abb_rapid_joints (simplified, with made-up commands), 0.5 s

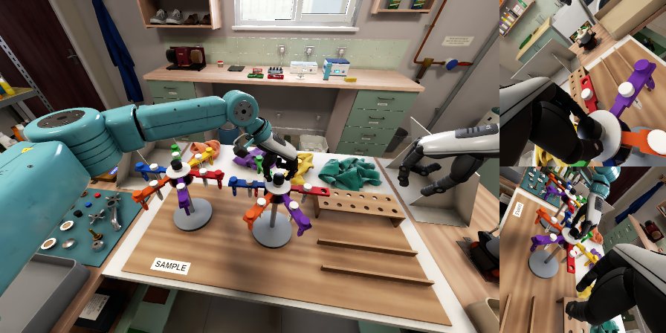R joints 96 74 -72 114 108 -72 -16, 420 -273 371, 0 0 -100, 54 84 0, 9, tips 15 29 124, 15 64 125, 6 43 74. L joints 95 20 -89 82 101 -56 -19, 508 -17 274, 0 1 -100, -21 98 1, 21, tips 16 -22 124, 15 -72 125, 6 -44 64. Torso joints 366. Base. Head 8 41. Camera 133 12 631, 75 10 -65, 14 -99 0
T_ROB_R: MoveAbsJ [96.5,74.1,-72.1,114.1,108.5,-71.7,-15.8], v10, fine, tool0;
T_ROB_R: g_MoveTo 9.2;
T_ROB_R: Set_thumb [15.2,29.4,124.4];
T_ROB_R: Set_index [15.1,63.9,125.2];
T_ROB_R: Set_middle [6.5,43.2,74.1];
T_ROB_L: MoveAbsJ [94.5,20.2,-88.6,82.1,100.6,-56.3,-19.3], v10, fine, tool0;
T_ROB_L: g_MoveTo 21.1;
T_ROB_L: Set_thumb [16.4,-22.0,124.1];
T_ROB_L: Set_index [14.9,-72.4,125.4];
T_ROB_L: Set_middle [6.4,-44.0,63.8];
Set_torso [365.7];
Set_base [0.0,0.0,0.0];
Set_head [7.9,40.8];

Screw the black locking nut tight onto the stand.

T_ROB_R: MoveAbsJ [96.6,74.1,-72.0,114.1,108.5,-71.8,-15.8], v10, fine, tool0;
T_ROB_R: g_MoveTo 9.1;
T_ROB_R: Set_thumb [15.2,29.2,124.4];
T_ROB_R: Set_index [14.7,64.4,125.1];
T_ROB_R: Set_middle [6.4,43.2,73.7];
T_ROB_L: MoveAbsJ [97.6,18.7,-92.3,99.4,60.4,-68.2,61.2], v150, fine, tool0;
T_ROB_L: Set_thumb [15.5,-21.3,124.1];
T_ROB_L: Set_index [14.9,-71.7,125.4];
T_ROB_L: Set_middle [6.4,-42.8,72.4];
Set_base [-0.1,-0.1,0.0];
